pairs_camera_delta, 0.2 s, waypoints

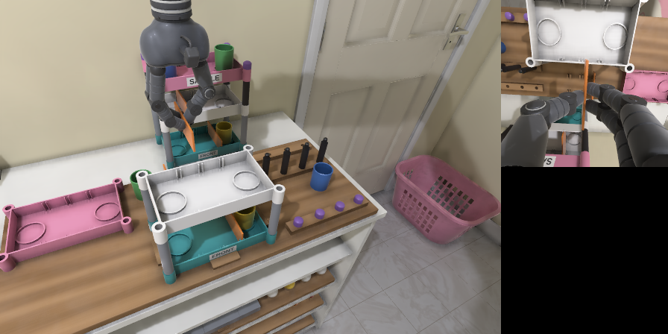R -130 -99 578, -6 75 66, -90 25 -36, 0, tips 0 -10 176, 15 10 178, -15 10 177. Base. Camera 577, 6 -75 -66

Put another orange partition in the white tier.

position x=+12 y=+55 z=-50 rotation rx=-0.4 ry=+0.0 rz=-0.1 thumb thumb_x=+0 thumb_y=+25 thumb_z=-14 index index_x=+0 index_y=-21 index_z=-11 middle middle_x=+0 middle_y=-20 middle_z=-10 | base forward=+0 left=+0 turn_left=+0.0
